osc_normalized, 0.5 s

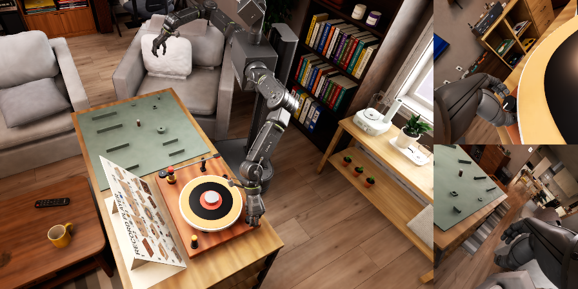R 523 -283 181, 0 0 -100, 94 34 0, 31, tips 13 18 105, 20 61 105, 6 61 106, -8 34 56, -18 32 50. L 258 801 68, 1 1 -100, 6 -100 -1, 40, tips 12 -13 105, 20 -66 105, 5 -65 105, -8 -34 52, -18 -33 47. Base. Camera 556 1308 1067, -18 -66 -73, -98 20 6

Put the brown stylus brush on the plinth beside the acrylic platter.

[0.000, 0.000, 0.000, 0.000, 0.000, 0.000, 0.24, 0.000, 0.000, 0.000, 0.000, 0.000, 0.000, 0.000, 0.000, 0.000, 0.000, 0.000, 0.000, 0.000, 0.000, 0.000, 0.031, -0.047, 0.380, 0.000, 0.000, 0.000, 0.02, 0.000, 0.000, 0.000, 0.000, 0.000, 0.000, 0.000, 0.000, 0.000, 0.001, -0.002, 0.023, 0.003, -0.001, 0.014, 0.000, 0.000, 0.000]
